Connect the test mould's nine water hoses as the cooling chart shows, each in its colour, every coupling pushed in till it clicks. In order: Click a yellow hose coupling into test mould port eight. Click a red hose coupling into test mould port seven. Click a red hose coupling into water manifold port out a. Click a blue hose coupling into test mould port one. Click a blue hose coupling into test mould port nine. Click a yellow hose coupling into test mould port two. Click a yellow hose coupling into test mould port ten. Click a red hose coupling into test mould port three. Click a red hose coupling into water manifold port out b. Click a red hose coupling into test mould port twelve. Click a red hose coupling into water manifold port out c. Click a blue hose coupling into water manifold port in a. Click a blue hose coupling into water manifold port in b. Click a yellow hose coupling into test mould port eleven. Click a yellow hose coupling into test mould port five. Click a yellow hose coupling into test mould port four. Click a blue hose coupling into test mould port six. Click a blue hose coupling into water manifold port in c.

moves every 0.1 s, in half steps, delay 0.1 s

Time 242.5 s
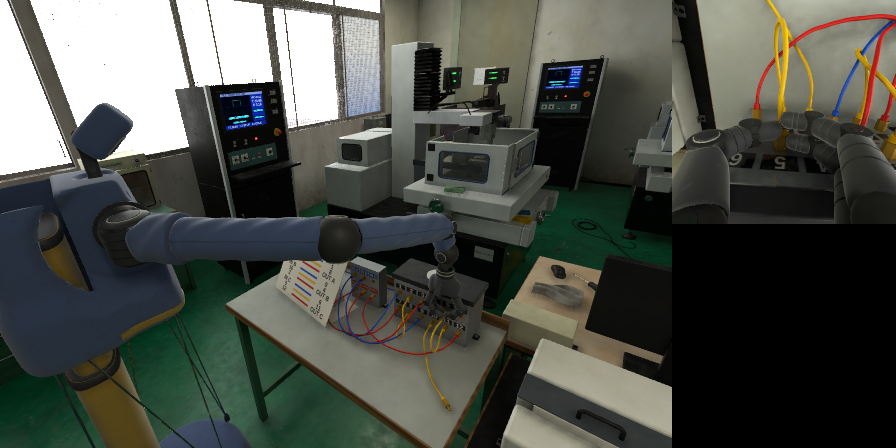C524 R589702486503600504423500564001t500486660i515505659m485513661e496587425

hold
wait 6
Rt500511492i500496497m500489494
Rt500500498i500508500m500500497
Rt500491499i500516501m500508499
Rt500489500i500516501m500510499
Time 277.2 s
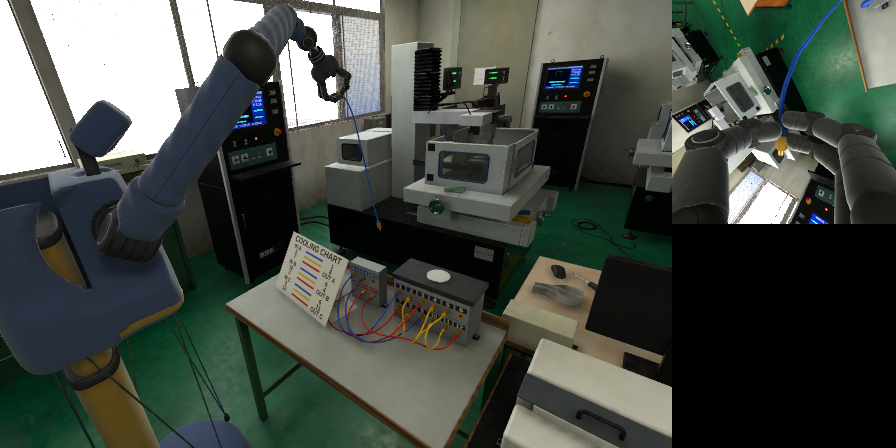C524 R508513603541574553418555485002t500486659i515506660m485514661e453485457

hold
hold
hold
hold
hold
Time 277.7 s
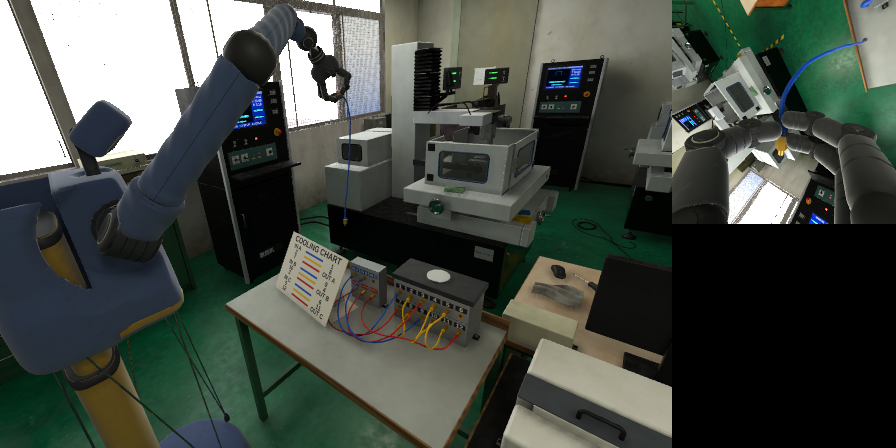C524 R508513603541574553418555485002t500486659i515506660m485514661e453485457

hold
hold
hold
hold
hold
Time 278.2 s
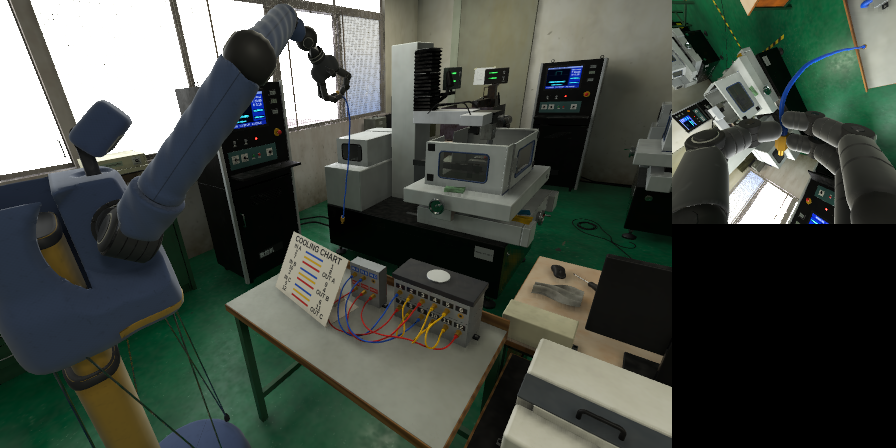C524 R508513603541574553418555485002t500486659i515506660m485514661e453485457

hold
hold
hold
hold
hold
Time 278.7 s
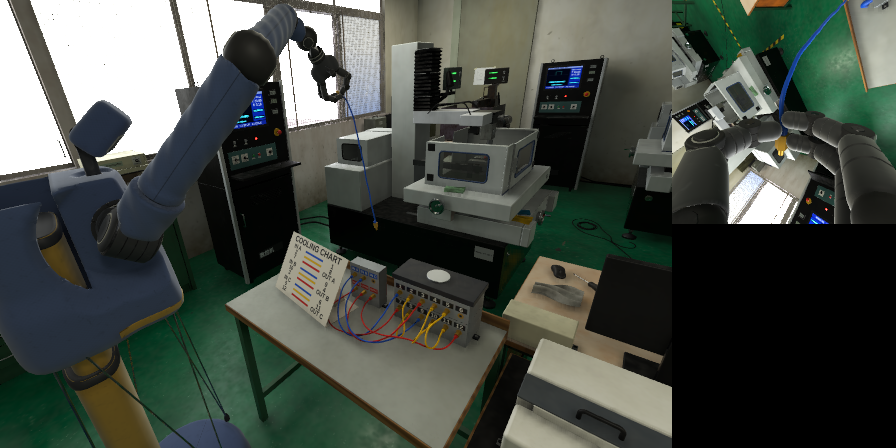C524 R508513603541574553418555485002t500486659i515506660m485514661e453485457

hold
hold
hold
hold
hold
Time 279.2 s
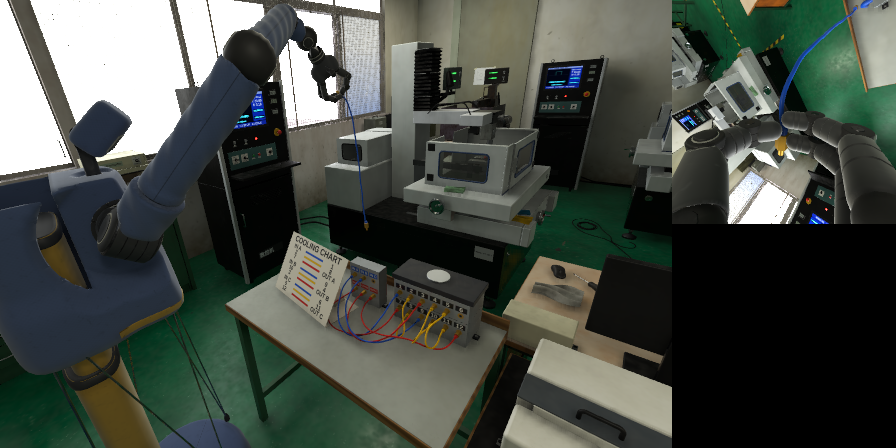C524 R508513603541574553418555485002t500486659i515506660m485514661e453485457

hold
hold
hold
hold
hold
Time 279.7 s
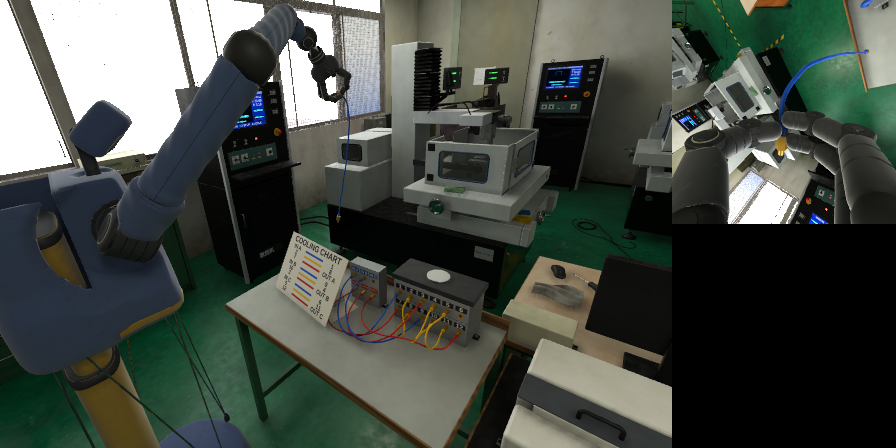C524 R508513603541574553418555485002t500486659i515506660m485514661e453485457

hold
hold
hold
hold
hold
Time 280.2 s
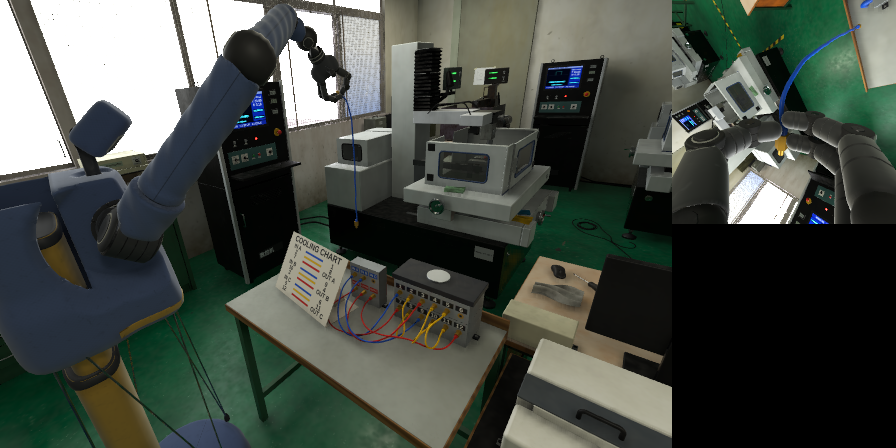C524 R508513603541574553418555485002t500486659i515506660m485514661e453485457

hold
hold
hold
hold
hold
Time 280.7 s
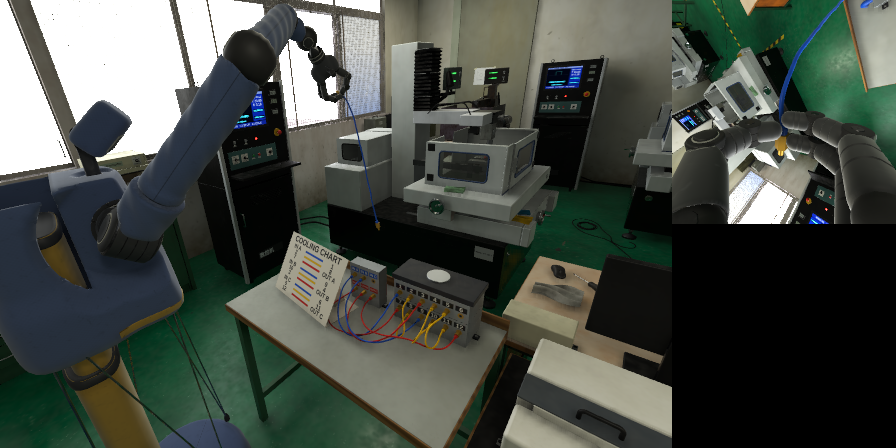C524 R508513603541574553418555485002t500486659i515506660m485514661e453485457

hold
hold
hold
hold
hold
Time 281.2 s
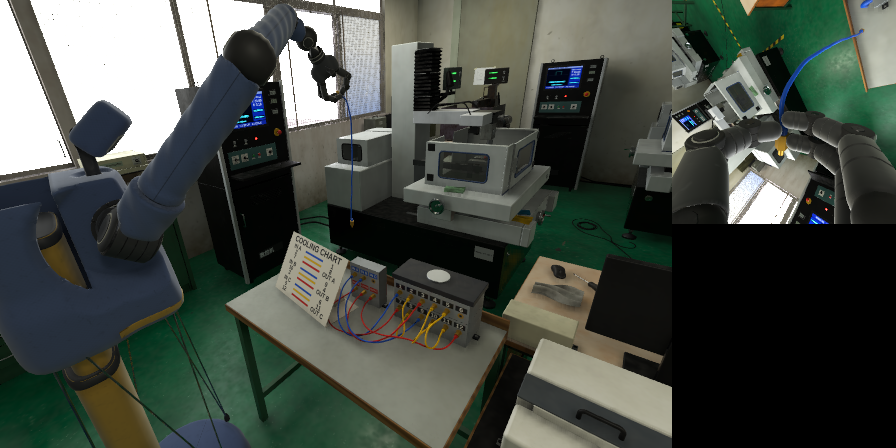C524 R508513603541574553418555485002t500486659i515506660m485514661e453485457

hold
hold
hold
hold
hold
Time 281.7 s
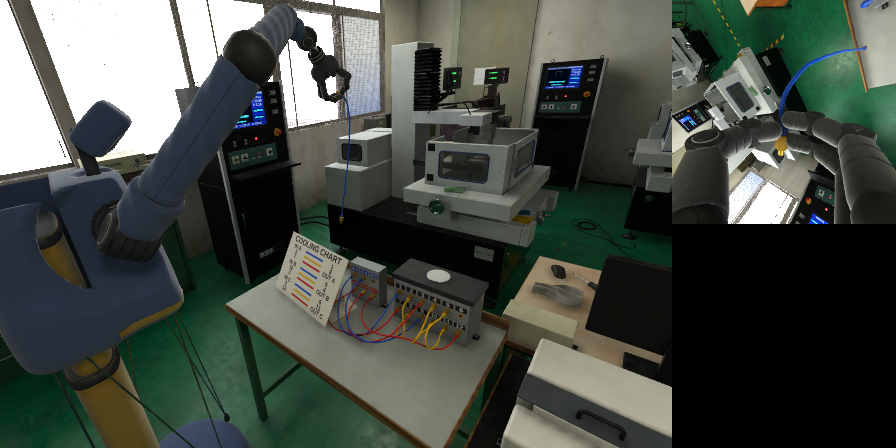C524 R508513603541574553418555485002t500486659i515506660m485514661e453485457

hold
hold
hold
hold
hold
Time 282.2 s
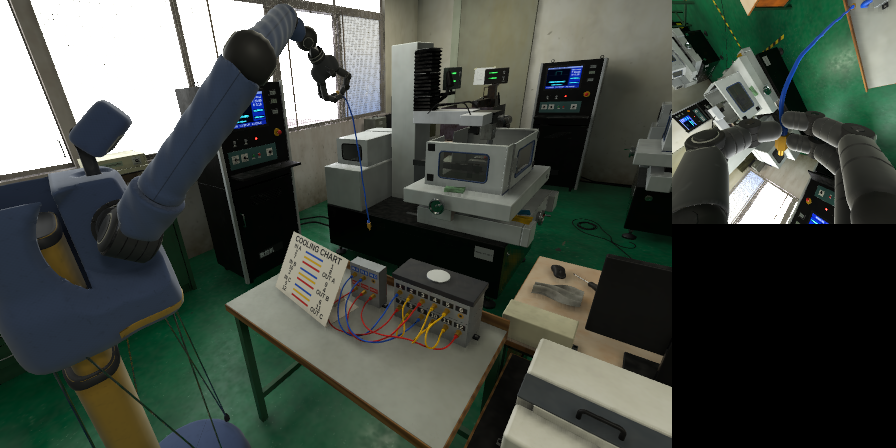C524 R508513603541574553418555485002t500486659i515506659m485514661e453485457

hold
hold
hold
hold
hold
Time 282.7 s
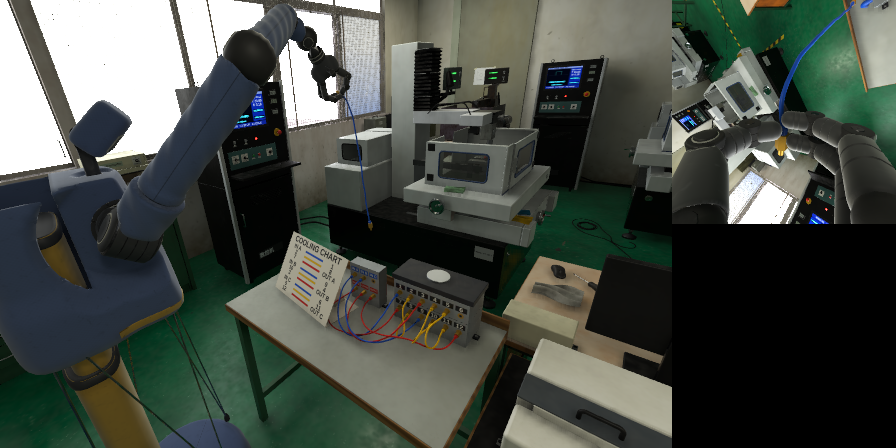C524 R508513603541574553418555485002t500486659i515506659m485514661e453485457

hold
hold
hold
hold
hold
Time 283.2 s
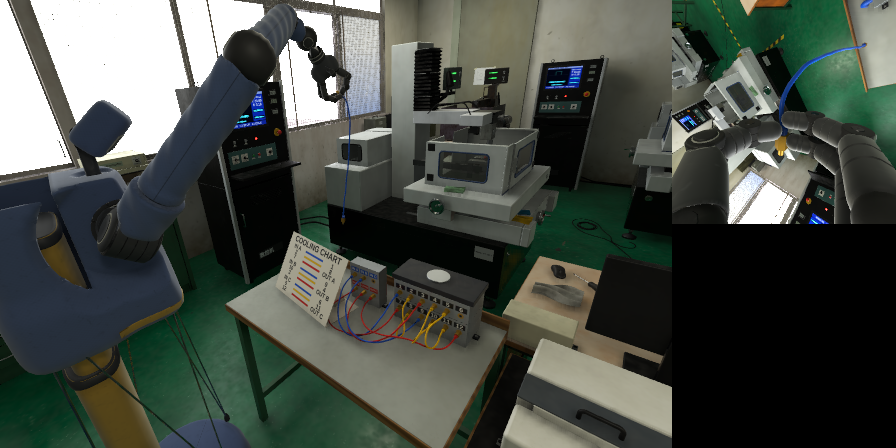C524 R508513603541574553418555485002t500486659i515506660m485514661e453485457

hold
hold
hold
hold
hold
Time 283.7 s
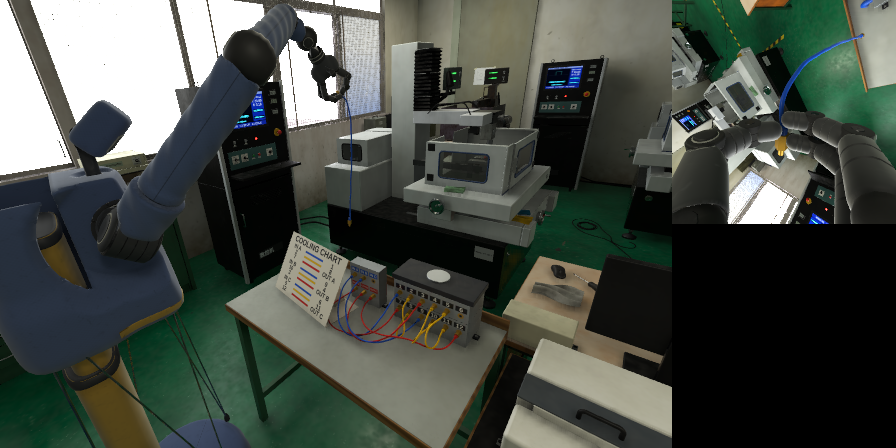C524 R508513603541574553418555485002t500486659i515506659m485514661e453485457

hold
hold
hold
hold
hold
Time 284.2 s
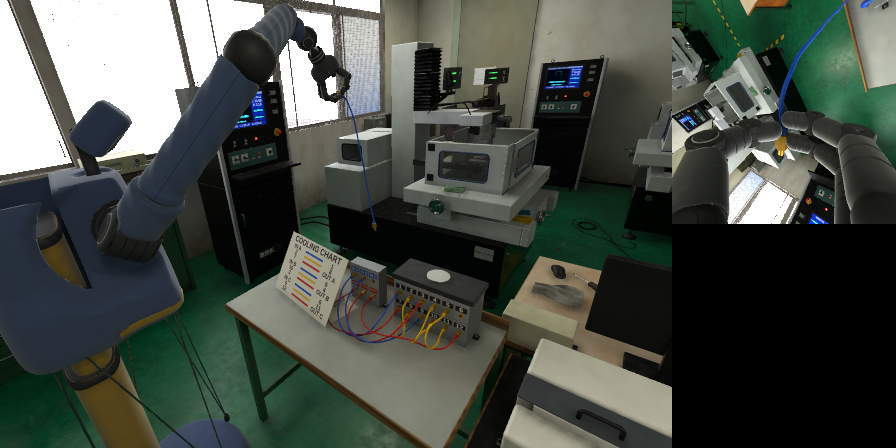C524 R508513603541574553418555485001t500486659i515506659m485514661e453485457

hold
hold
hold
hold
hold
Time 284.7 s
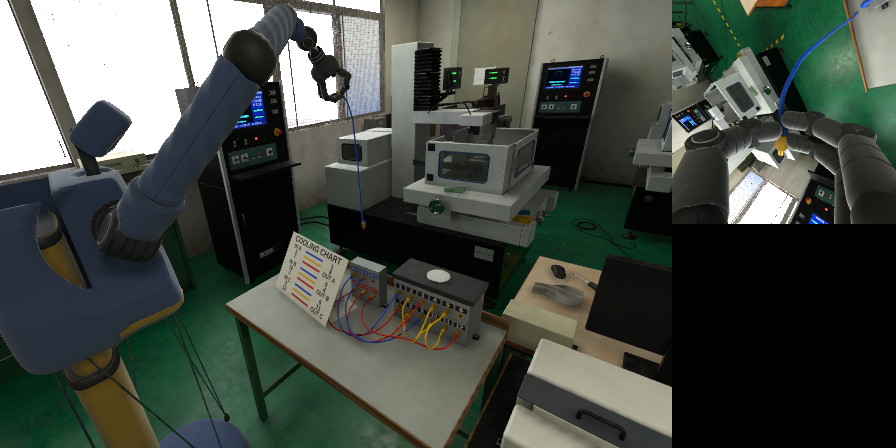C524 R508513603541574553418555485001t500486659i515506659m485514661e453485457

hold
hold
hold
hold
hold
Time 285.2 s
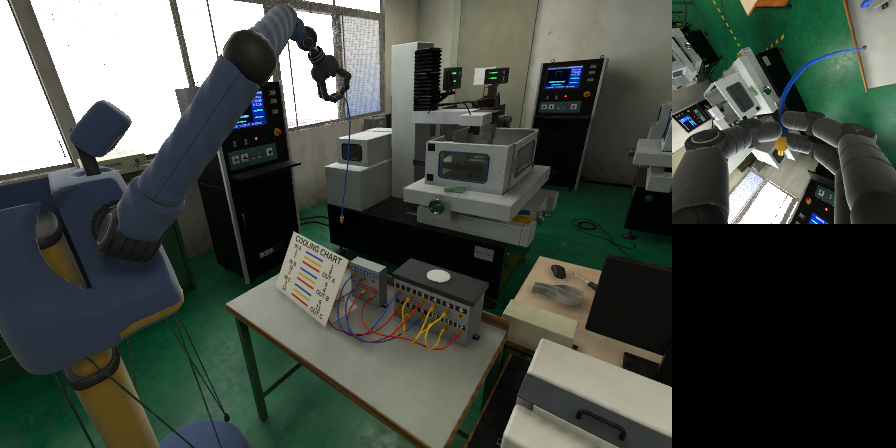C524 R508513603541574553418555485002t500486659i515506659m485514661e453485457

hold
hold
hold
hold
hold
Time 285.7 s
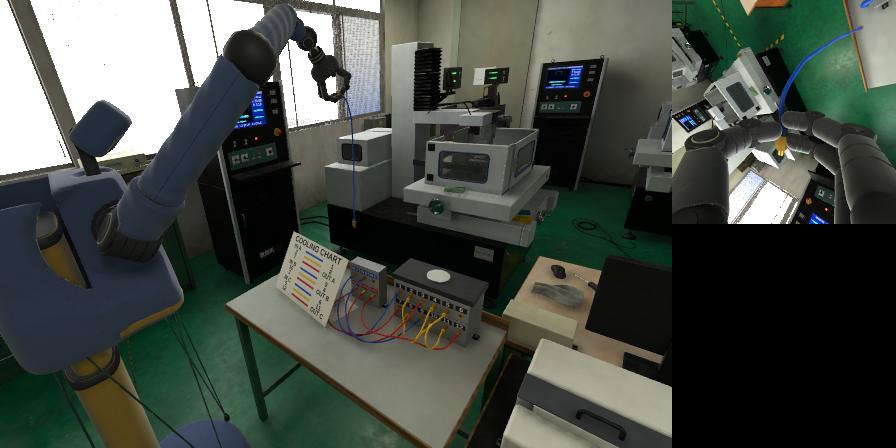C524 R508513603541574553418555485001t500486659i515506659m485514661e453485457

hold
hold
hold
hold
hold
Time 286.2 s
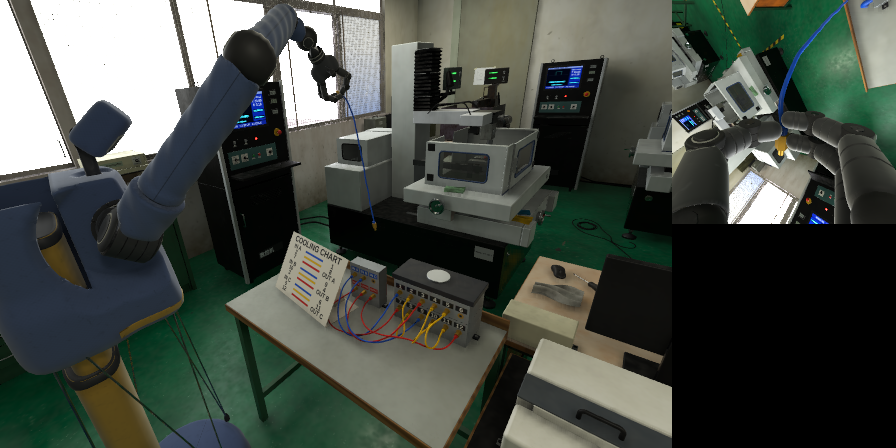C524 R508513603541574553418555485001t500486659i515506659m485514661e453485457

hold
hold
hold
hold
hold
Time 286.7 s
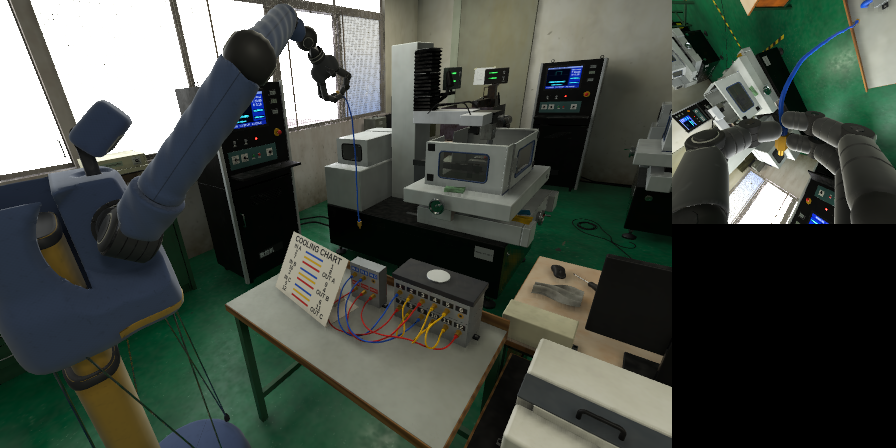C524 R508513603541574553418555485001t500486659i515506659m485514661e453485457

hold
hold
hold
hold
hold
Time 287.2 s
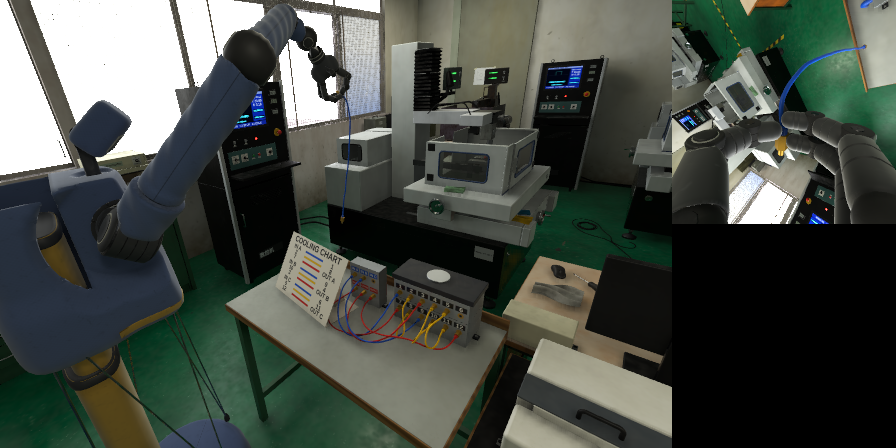C524 R508513603541574553418555485001t500486659i515506659m485514661e453485457

hold
hold
hold
hold
hold
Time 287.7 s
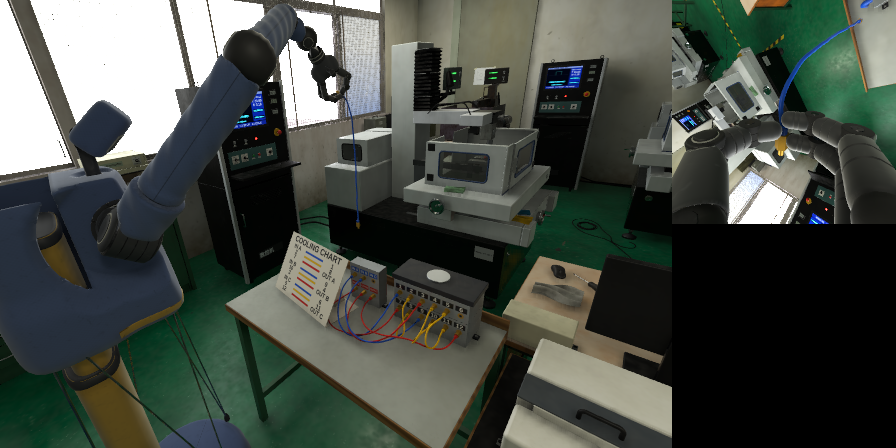C524 R508513603541574553418555485001t500486659i515506659m485514661e453485457

hold
hold
hold
hold
hold
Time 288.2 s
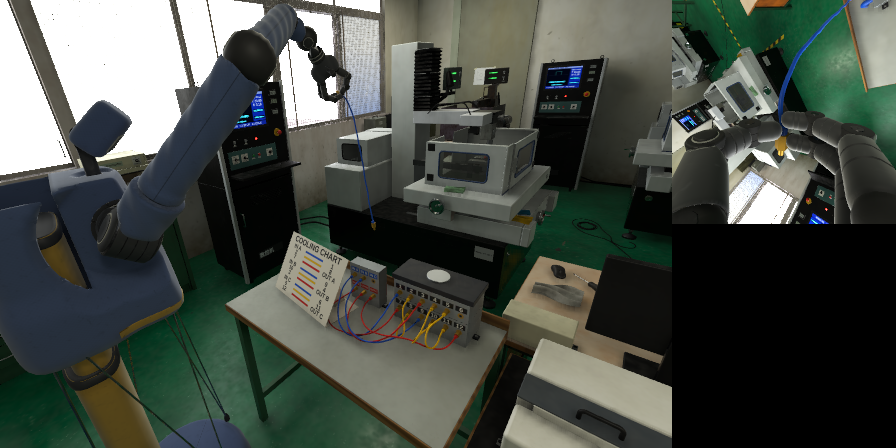C524 R508513603541574553418555485001t500486659i515506659m485514661e453485457

hold
hold
hold
hold
hold
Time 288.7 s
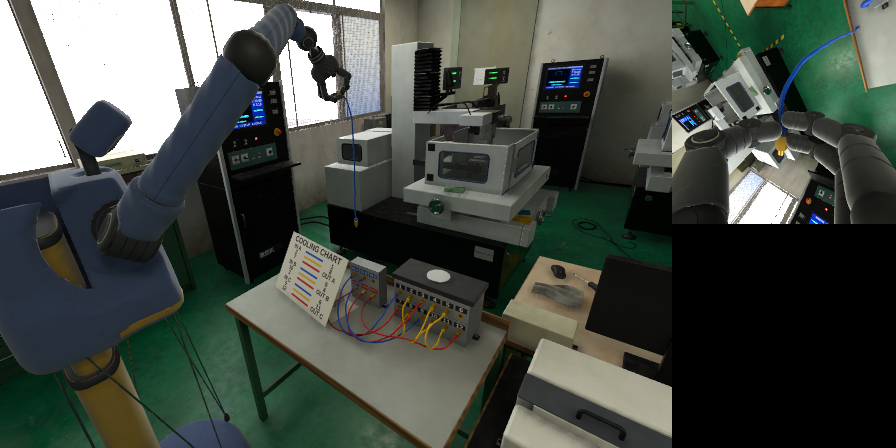C524 R508513603541574553418555485001t500486659i515506659m485514661e453485457

hold
hold
hold
hold
hold
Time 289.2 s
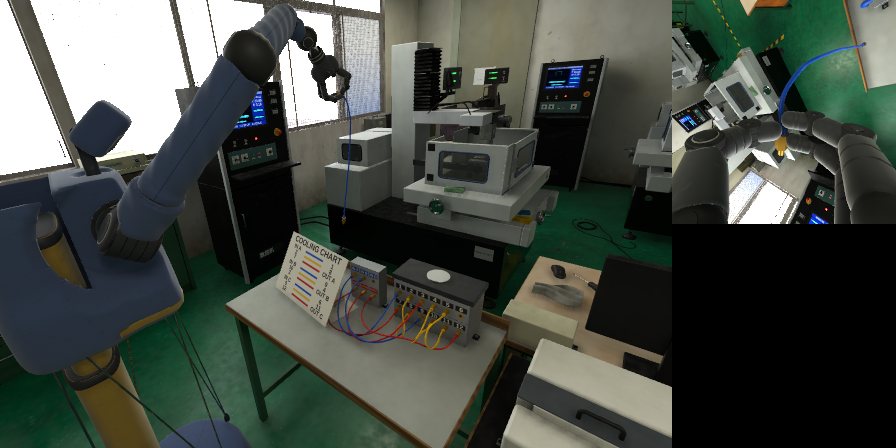C524 R508513603541574553418555485001t500486659i515506659m485514661e453485457

hold
hold
hold
hold
hold
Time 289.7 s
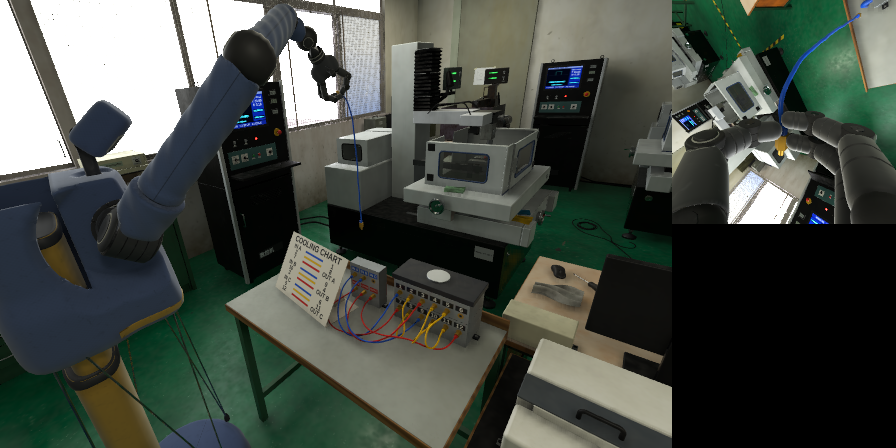C524 R508513603541574553418555485001t500486659i515506659m485514661e453485457

hold
hold
hold
hold
hold
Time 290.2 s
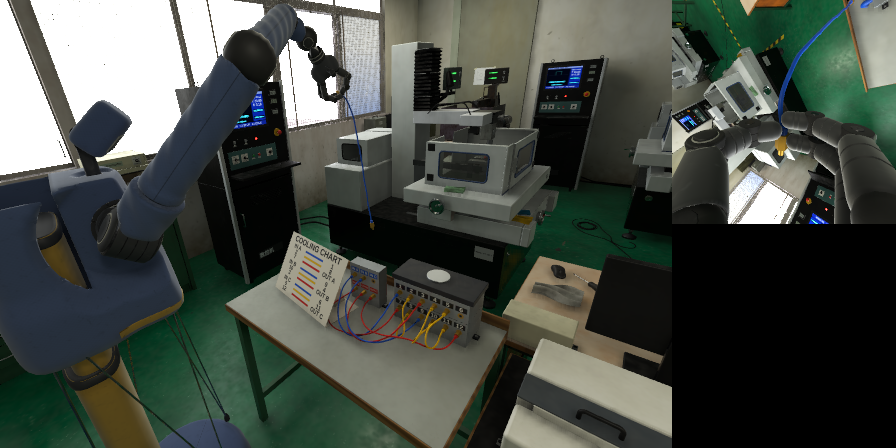C524 R508513603541574553418555485001t500486659i515506659m485514661e453485457

hold
hold
hold
hold
hold
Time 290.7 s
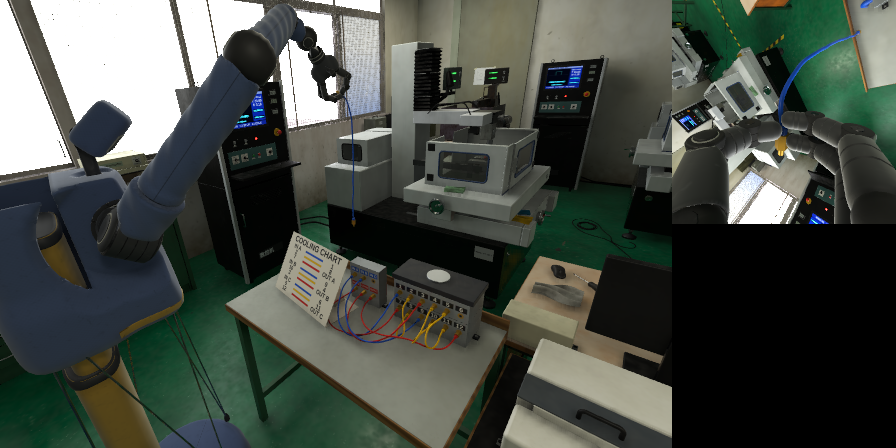C524 R508513603541574553418555485001t500486659i515506659m485514661e453485457

hold
hold
hold
hold
hold
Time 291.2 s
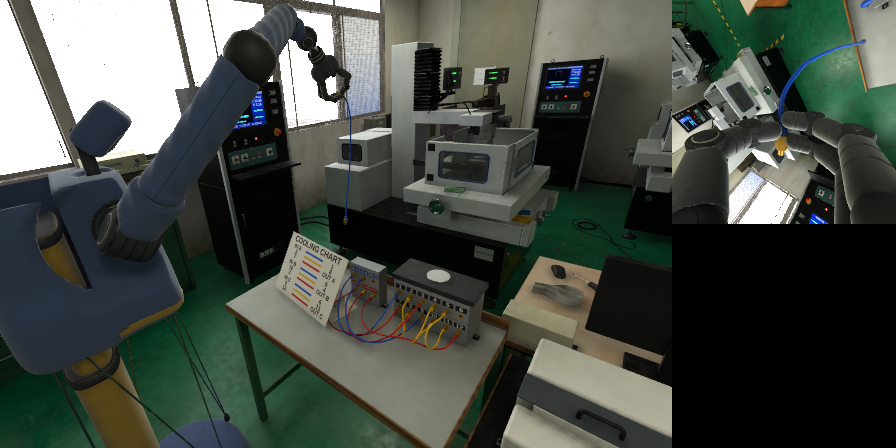C524 R508513603541574553418555485001t500486659i515506659m485514661e453485457

hold
hold
hold
hold
hold
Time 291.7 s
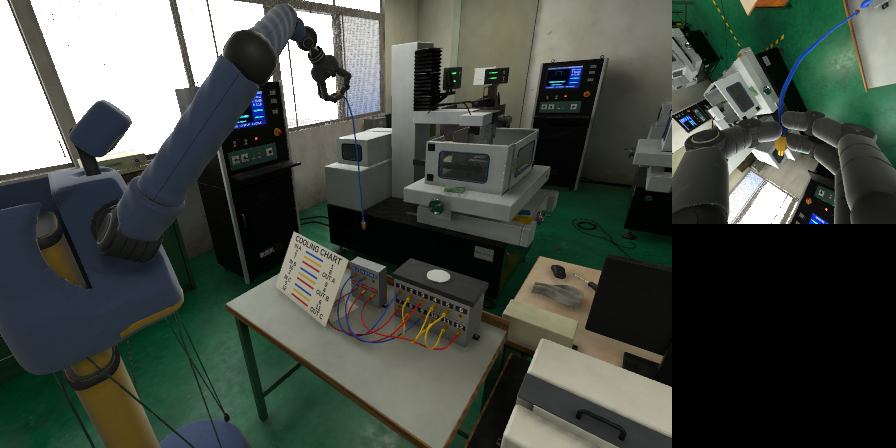C524 R508513603541574553418555485001t500486659i515506659m485514661e453485457

hold
hold
hold
hold
hold
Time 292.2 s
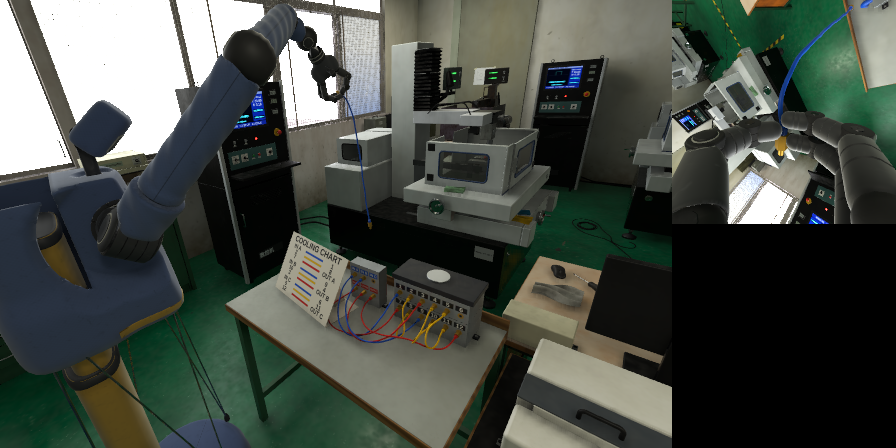C524 R508513603541574553418555485001t500486659i515506659m485514661e453485457

hold
hold
hold
hold
hold
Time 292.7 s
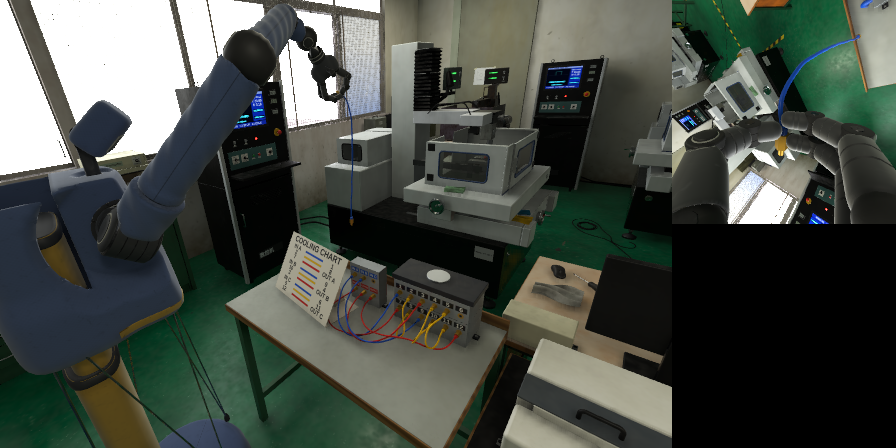C524 R508513603541574553418555485001t500486659i515506659m485514661e453485457

hold
hold
hold
hold
hold
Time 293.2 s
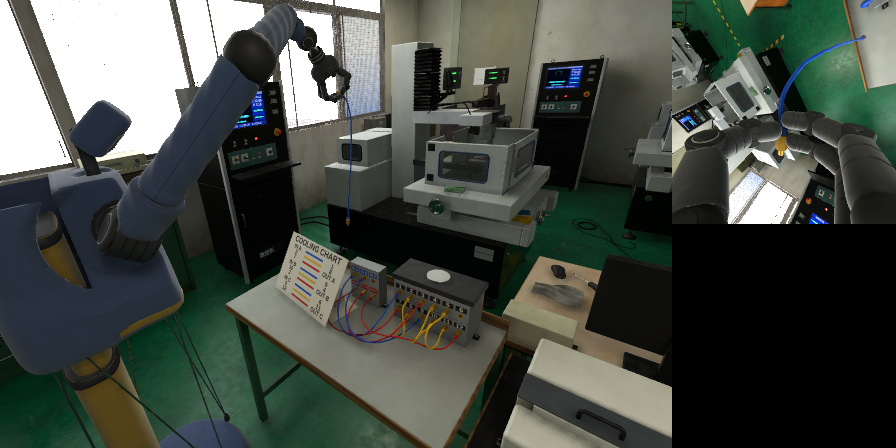C524 R508513603541574553418555485001t500486659i515506659m485514661e453485457

hold
hold
hold
hold
hold
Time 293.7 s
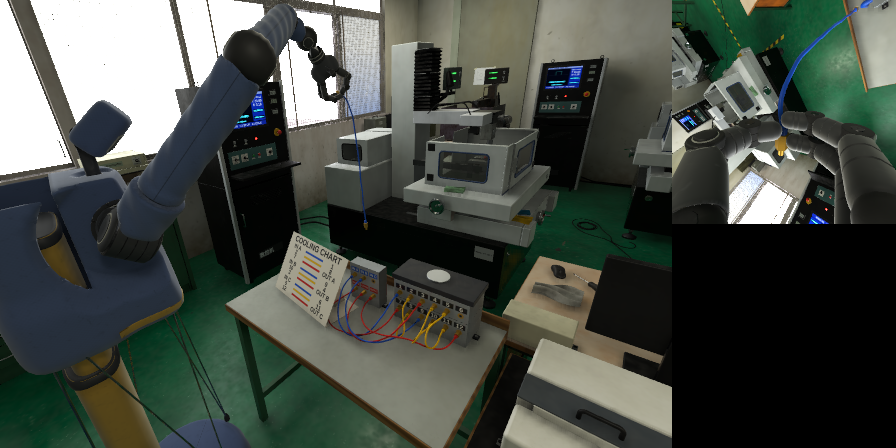C524 R508513603541574553418555485001t500486659i515506659m485514661e453485457

hold
hold
hold
hold
hold
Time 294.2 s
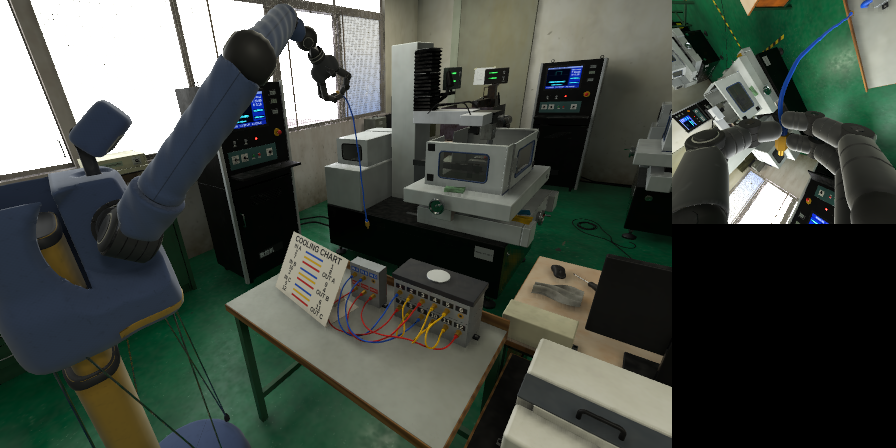C524 R508513603541574553418555485001t500486659i515506659m485514661e453485457

hold
hold
hold
hold
hold
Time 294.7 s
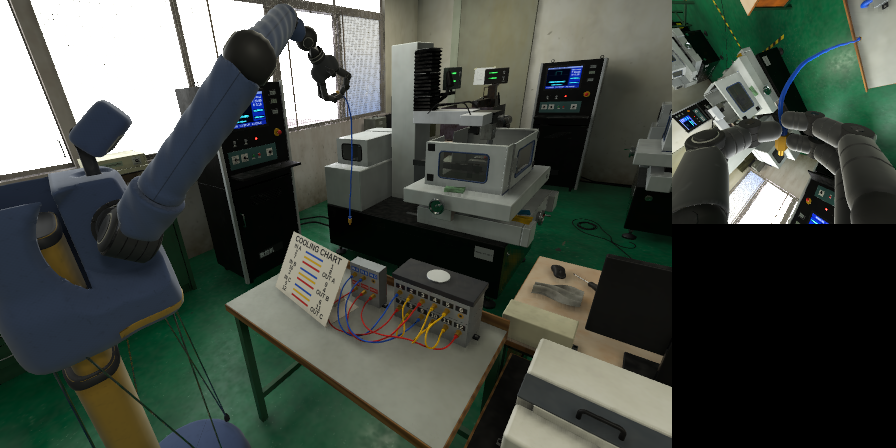C524 R508513603541574553418555485001t500486659i515506659m485514661e453485457

hold
hold
hold
hold
hold
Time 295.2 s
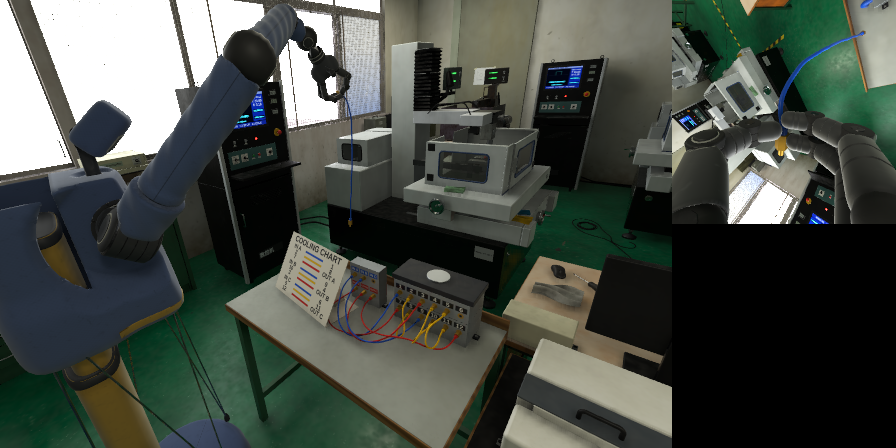C524 R508513603541574553418555485001t500486659i515506659m485514661e453485457

hold
hold
hold
hold
hold
